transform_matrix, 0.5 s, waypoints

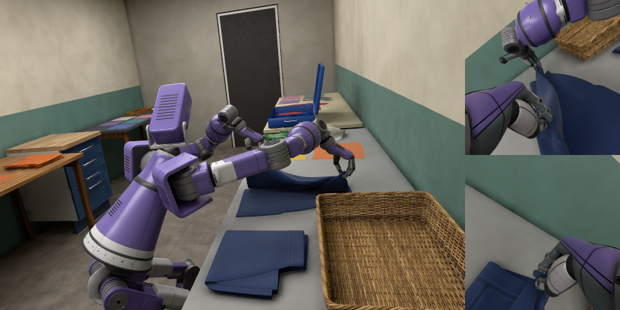R 731 -324 95, -1 1 -100, 58 -81 -1, 0, tips 15 40 123, 22 54 125, 5 54 126, -13 49 121. L 497 -43 177, 0 0 -100, -69 72 0, 0, tips 13 -46 122, 28 -50 124, 4 -57 126, -12 -48 122. Base. Camera -326 -1163 608, 51 81 -28, 82 -56 -12
right matrix: 0.812 0.584 -0.008 0.731 0.584 -0.812 0.005 -0.324 -0.004 -0.009 -1.000 0.095; gripper: 0.000; thumb: 0.015 0.040 0.123; index: 0.022 0.054 0.125; middle: 0.005 0.054 0.126; ring: -0.013 0.049 0.121
left matrix: -0.723 -0.691 0.003 0.497 -0.691 0.723 0.000 -0.043 -0.002 -0.002 -1.000 0.177; gripper: 0.000; thumb: 0.013 -0.046 0.122; index: 0.028 -0.050 0.124; middle: 0.004 -0.057 0.126; ring: -0.012 -0.048 0.122
base: 0.000 0.000 0.000

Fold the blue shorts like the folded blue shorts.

right matrix: 0.812 0.584 -0.009 0.731 0.584 -0.812 0.005 -0.324 -0.005 -0.009 -1.000 0.095; thumb: 0.017 0.056 0.117; index: 0.020 0.042 0.120; middle: 0.005 0.048 0.122; ring: -0.013 0.049 0.122
left matrix: -0.723 -0.691 0.002 0.497 -0.691 0.723 0.000 -0.043 -0.001 -0.002 -1.000 0.177; thumb: 0.019 -0.072 0.108; index: 0.020 -0.037 0.117; middle: 0.005 -0.045 0.120
base: -0.035 -0.034 0.000
